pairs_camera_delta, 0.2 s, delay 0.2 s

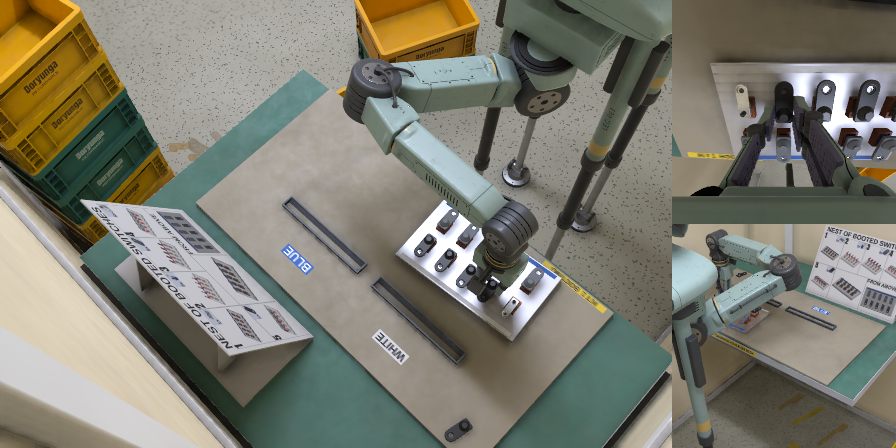R 304 115 1382, 8 44 90, -74 -57 35, 22. Base. Camera 1376, -8 -43 -90

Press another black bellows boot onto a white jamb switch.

position x=+0 y=+2 z=+6 grip=-10 | base forward=+0 left=+0 turn_left=+0.0
